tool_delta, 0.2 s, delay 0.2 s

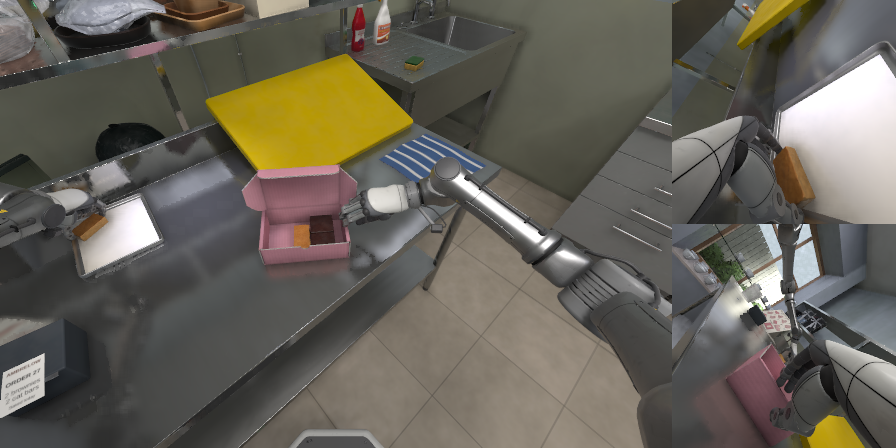R 45 560 500, -58 78 23, -81 -50 -32, 30, tips 15 28 134, 25 74 136, 7 73 136, -10 44 71. L -675 603 527, -33 94 10, -32 -1 -95, 52, tips 11 -2 134, 16 -95 136, 7 -47 74, -11 -45 66. Base. Head 0 49. Camera 1478, 0 75 66, 100 0 0

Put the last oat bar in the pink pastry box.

R501499504501500500499t500500500i501496500m500500500r500500500 L496500490501501499484t500493501i500503500m500500500r500500501 B500500500 E501500
